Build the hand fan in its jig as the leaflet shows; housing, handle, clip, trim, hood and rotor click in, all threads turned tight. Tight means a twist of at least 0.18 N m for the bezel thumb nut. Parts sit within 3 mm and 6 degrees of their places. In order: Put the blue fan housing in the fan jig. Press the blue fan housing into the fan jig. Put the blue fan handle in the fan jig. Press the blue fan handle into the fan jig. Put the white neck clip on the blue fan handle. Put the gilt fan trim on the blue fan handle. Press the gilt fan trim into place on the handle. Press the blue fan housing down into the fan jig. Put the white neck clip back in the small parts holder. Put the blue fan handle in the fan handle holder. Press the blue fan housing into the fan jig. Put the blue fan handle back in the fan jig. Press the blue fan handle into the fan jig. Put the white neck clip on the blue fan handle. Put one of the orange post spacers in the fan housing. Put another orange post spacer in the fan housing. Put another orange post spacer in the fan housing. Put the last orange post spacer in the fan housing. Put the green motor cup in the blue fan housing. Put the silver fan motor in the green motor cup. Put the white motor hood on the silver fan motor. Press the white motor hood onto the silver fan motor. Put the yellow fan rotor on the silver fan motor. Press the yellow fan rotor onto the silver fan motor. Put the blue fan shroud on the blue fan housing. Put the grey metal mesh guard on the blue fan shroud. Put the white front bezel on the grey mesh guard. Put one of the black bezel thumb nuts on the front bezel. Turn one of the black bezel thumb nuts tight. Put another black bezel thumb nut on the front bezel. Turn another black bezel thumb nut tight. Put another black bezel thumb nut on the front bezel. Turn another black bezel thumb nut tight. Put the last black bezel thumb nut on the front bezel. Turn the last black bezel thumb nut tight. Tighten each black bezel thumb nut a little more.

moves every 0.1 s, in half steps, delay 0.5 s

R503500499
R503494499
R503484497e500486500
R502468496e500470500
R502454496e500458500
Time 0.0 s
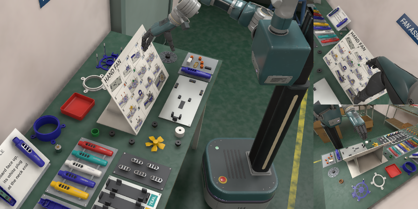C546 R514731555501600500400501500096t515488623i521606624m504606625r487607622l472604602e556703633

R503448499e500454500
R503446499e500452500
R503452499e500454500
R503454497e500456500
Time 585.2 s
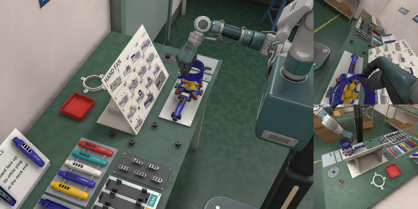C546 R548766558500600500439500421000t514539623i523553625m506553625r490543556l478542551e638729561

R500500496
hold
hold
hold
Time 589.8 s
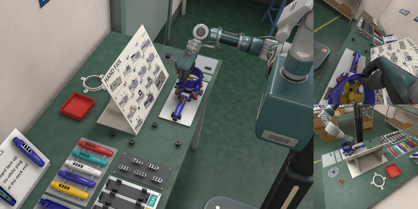C546 R547777558498600498441497420000t515539623i523553625m506553625r490543556l478542551e637734558

R502510496
hold
R501502498i494480489
hold
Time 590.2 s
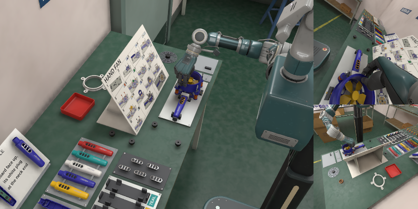C546 R548783558498600498441497420000t515539623i523553625m506553625r490543556l478542551e637736556

R501498498
hold
hold
hold
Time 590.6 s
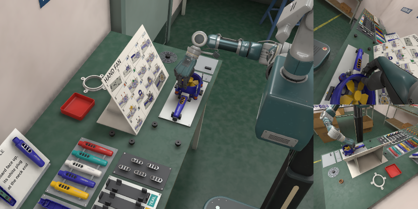C546 R548785558498600498441497420000t515539623i525553625m506553625r490543556l478542551e637737556

hold
Rt503538478i495482491m499480487
Rt501517493i498492497m500491495
Rt500499500i500501500m500501500
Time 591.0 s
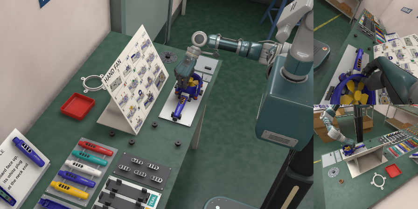C546 R548785558498600498441497420000t515539623i524553625m506553625r490543556l478542551e637737556

hold
Rt499499500i500502500m499501500
Rt499499500i500502500m500502500
Rt500497500i500504500m500505500
Rt500493500i500507500m500509500r500499502l500499501
Rt500494500m500507500r500498506l501498505
Rt500497500r500498504l500498504
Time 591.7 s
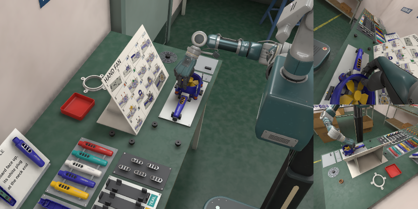C546 R548785558498600498441497420004t515536624i524555625m505555625r490543556l478542551e637737556

Rm501500500r500498506l501498506
Ri499501500m501500500r500499505
Rl501500504
Rr500500502l500500502
Rr500500501
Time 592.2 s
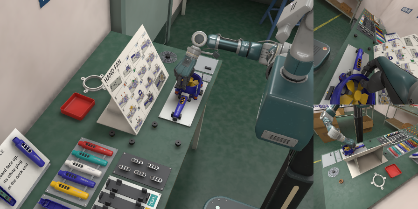C546 R548785558498600498441497420016t515531624i524561625m505563625r490542558l478541552e637737556

Rt500497500i500503500m500502500r500500501
R501476498t500492500i500508500m500508500
R500448500500502500500t500492500i500508500m500508500
R498426514500512500500
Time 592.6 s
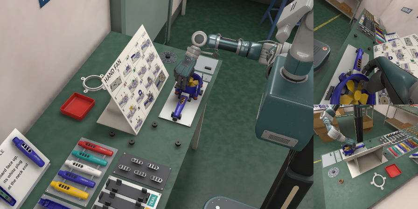C546 R548785558498600498441497420018t515530624i523563625m506563625r490540565l479539559e637737556

R495422528500522500500
R494444541500530500500
R491476548498536499500
R489500552499538497500
R489506552501538498500
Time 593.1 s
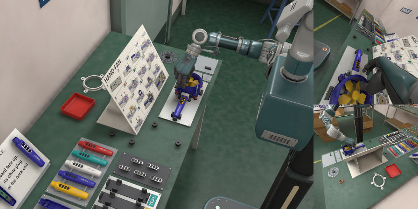C546 R548780558498600498440497420031t515524624i523570625m506570625r490540566l478539559e637735557

R489506552503538499500
R490506550500540500500
R490506550500540500500
R490506550501538498500
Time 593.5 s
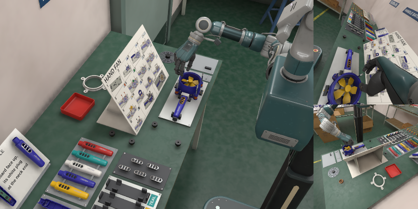C546 R546769566498600498426497433035t515522624i523572625m507572625r490540566l478539559e639731560

R489506552503538499500
R489506552503538499500
R490506550502538501500
R490504550500538500500
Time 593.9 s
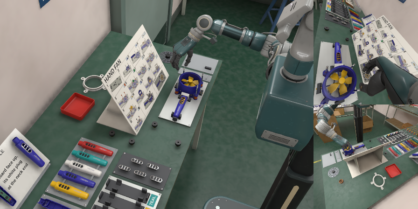C546 R544771577499600498410498456035t515522624i523572625m507572625r490540566l478539559e639730560

R490506550500538500500
R489506552501538498500
R489506552503538499500
R489504552503538499500
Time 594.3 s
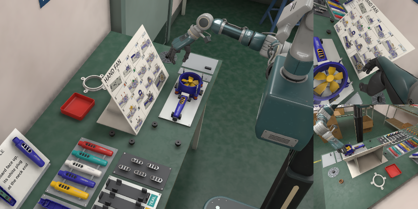C546 R541773589499600499401499483035t515522624i523572625m507572625r490540566l478539559e638731560

R490504550502540501500
R490504550502540501500
R490506550501538498500
R489504552501538498500
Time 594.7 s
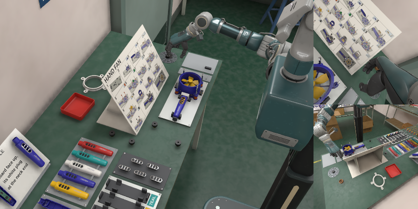C546 R539774600499600498401499510035t515522624i523572625m507572625r490540566l478539559e635731560

R488504549503538499500
R490506550503538499500
R490510550502538501500
R490518550502538501500
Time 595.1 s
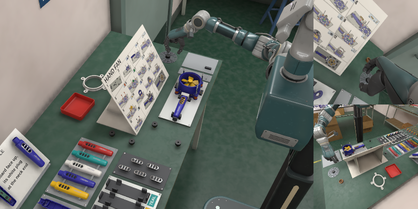C546 R537775611499600499407499538035t515522624i523572625m507572625r490540566l478539559e630732560

R491532537503530499500
R494544526503520499500
R499542513502510501500
R501528503500504500500
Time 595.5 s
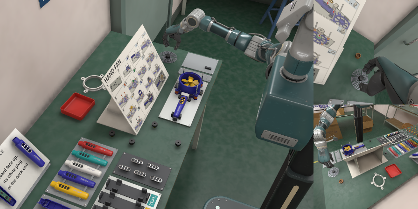C546 R535777622500600499421500561035t515522624i523572625m507572625r490540566l478539559e621733560

R503512497
hold
hold
hold
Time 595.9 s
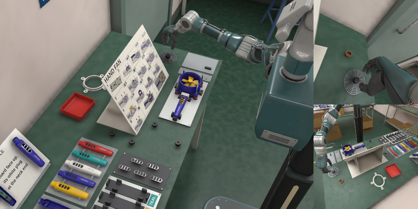C546 R533784631500600500436500577035t515522624i523572625m507572625r490540566l478539559e612734559

hold
R502522496
R503544497502500501500
R502552496
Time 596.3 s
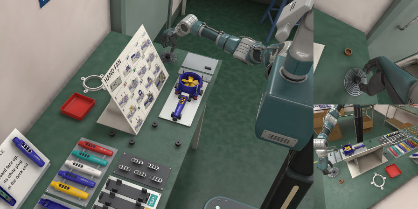C546 R533788632500600500437500578035t515522624i523572625m507572625r490540566l478539559e610735558

R503538497
R502526496
R502518496
hold
hold
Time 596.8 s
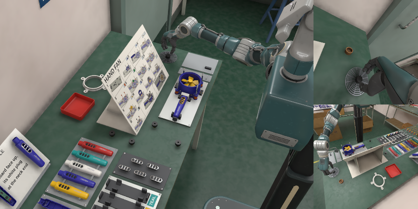C546 R533792632500600500437500578035t515522624i523572625m507572625r490540566l478539559e609736557

hold
hold
hold
hold
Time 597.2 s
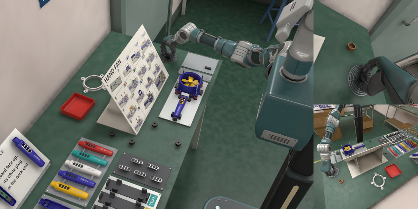C546 R533799632500600500437500578035t515522624i523572625m507572625r490540566l478539559e607738556

Rt500502500i500498500m500497500
Rt500504500i500496500m500495500
hold
Rt500504500i500496500m500495500
Ri500496500m500495500
Rt500503500i500496500m500495500
Rt500503500i500496500m500495500
Rt500503500i500496500m500495500
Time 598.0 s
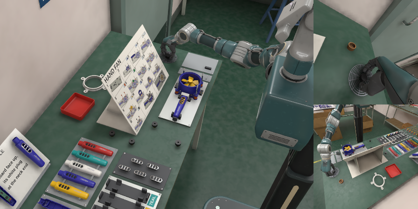C546 R533799632500600501437499578031t515524624i523570625m506569625r490540566l478539559e607738556

Rt500498500i500496500m500500499
Rt500501500i501500500m500498499
Rt501508498i500499499m500496498r500500499l501500499
Rt501514497i499497499m499494498r500500497l501500497
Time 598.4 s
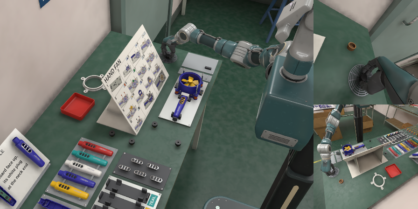C546 R533799632500600501437499578022t515527624i523565625m506563625r490540566l478539559e607738556

R502496496t501511498i499496499
R502480496i499495499r500500497l501500497
R502458494m500494498r500500497l501501497
R509434480500498500500
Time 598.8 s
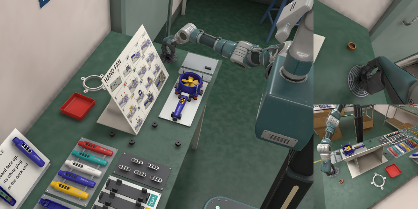C546 R533799632500600501437499578021t515526624i524562625m507562625r490540566l478539559e607738556

R517424459500494500500t500510497r500500497l500500498
R528426434500490500500t500511497l500500498
R535438413500486500500t500512496i499495498r500501497e592490508
R536448398498484499500t500513496i499494498m500493497l500501498e593484506
